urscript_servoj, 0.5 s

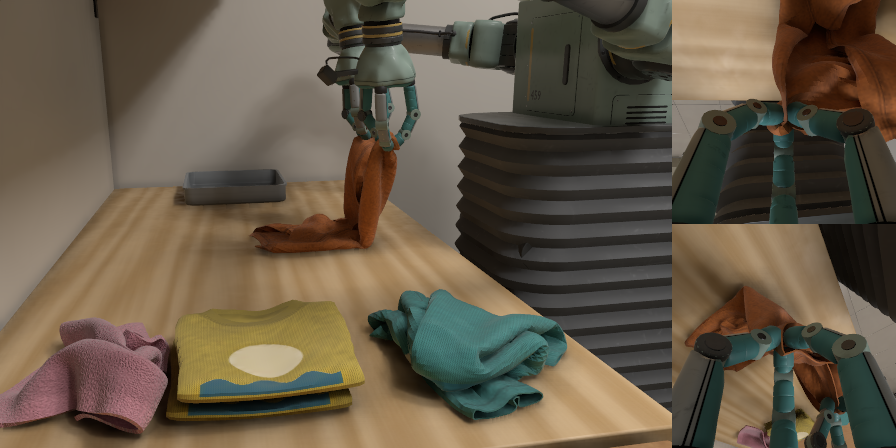R joints 96 34 -81 117 143 -113 2, 395 -97 175, -11 12 -99, -48 86 16, 3, tips 0 -10 144, 8 4 143, -8 4 143. L joints 106 25 -95 113 -98 96 1, 396 44 175, -11 -11 -99, 57 -82 3, 2, tips 0 10 144, 7 -4 143, -7 -4 143. Torso joints 262. Base. Camera 659 992 289, -18 -95 -24, -98 19 0
servoj([1.6692, 0.5890, -1.4122, 2.0384, 2.5017, -1.9697, 0.0402]) # right
rq_move(250) # right
set_thumb([0.000, -0.010, 0.144]) # right
set_index([0.008, 0.004, 0.143]) # right
set_middle([-0.008, 0.004, 0.143]) # right
servoj([1.8539, 0.4439, -1.6539, 1.9721, -1.7179, 1.6808, 0.0202]) # left
rq_move(252) # left
set_thumb([0.000, 0.010, 0.144]) # left
set_index([0.007, -0.004, 0.143]) # left
set_middle([-0.007, -0.004, 0.143]) # left
set_torso([0.262])
set_base([0.000, 0.000, 0.0000])

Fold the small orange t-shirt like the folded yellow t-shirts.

servoj([1.6218, 0.5417, -1.4253, 1.8176, 2.5144, -2.0265, -0.1000]) # right
rq_move(226) # right
set_thumb([0.000, 0.010, 0.131]) # right
set_index([-0.017, -0.010, 0.123]) # right
set_middle([0.016, -0.009, 0.123]) # right
servoj([1.8225, 0.4081, -1.7061, 1.7627, -1.6991, 1.7029, -0.1735]) # left
rq_move(225) # left
set_thumb([0.000, -0.010, 0.131]) # left
set_index([-0.018, 0.010, 0.123]) # left
set_middle([0.017, 0.010, 0.123]) # left
set_base([0.000, 0.000, 0.0001])
